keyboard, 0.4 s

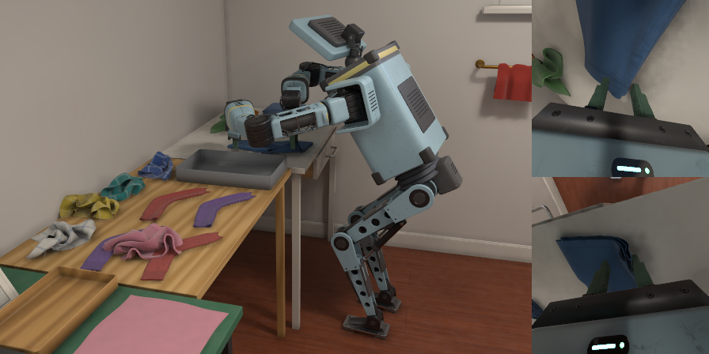R 107 666 2130, 6 97 23, -27 24 -93, 38. L -137 675 2188, -3 84 54, -23 52 -82, 39. Base. Camera 1489, -1 36 93, 100 2 0

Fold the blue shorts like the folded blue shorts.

R> a3 r2 s10 k4 j2 z12 L> a3 r4 s10 k3 j1 z11
